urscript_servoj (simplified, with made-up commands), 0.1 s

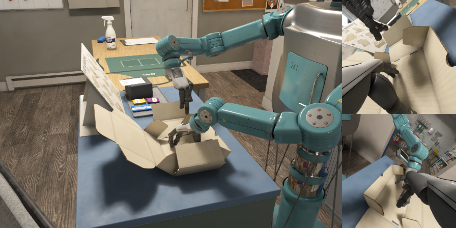R joints 68 30 -55 75 94 -83 -49, 513 -127 980, -11 0 -99, 4 100 -1, 0, tips 30 93 83, 10 110 121, 4 50 125. L joints 63 17 -72 73 64 -49 -11, 541 0 865, 1 -2 -100, -50 86 -2, 96, tips 16 9 123, 21 -106 124, 4 -106 125. Torso joints 341. Base. Camera 808 801 1430, -23 -86 -45, -97 26 0
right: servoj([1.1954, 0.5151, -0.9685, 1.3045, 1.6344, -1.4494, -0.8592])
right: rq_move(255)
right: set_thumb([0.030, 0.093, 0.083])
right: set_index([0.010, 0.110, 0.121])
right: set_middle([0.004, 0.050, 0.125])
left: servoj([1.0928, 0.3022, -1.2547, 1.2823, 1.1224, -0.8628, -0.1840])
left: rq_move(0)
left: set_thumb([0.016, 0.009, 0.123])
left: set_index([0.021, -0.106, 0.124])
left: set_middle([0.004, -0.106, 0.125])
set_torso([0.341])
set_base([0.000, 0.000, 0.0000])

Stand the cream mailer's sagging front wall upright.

right: servoj([1.1332, 0.6276, -0.9440, 1.5639, 1.5524, -1.3354, -0.8142])
right: set_thumb([0.020, 0.038, 0.122])
right: set_index([0.017, 0.106, 0.124])
left: servoj([1.0903, 0.2929, -1.2634, 1.2590, 1.1270, -0.8735, -0.1907])
left: rq_move(29)
left: set_thumb([0.017, 0.006, 0.124])
left: set_index([0.021, -0.107, 0.124])
left: set_middle([0.004, -0.102, 0.126])
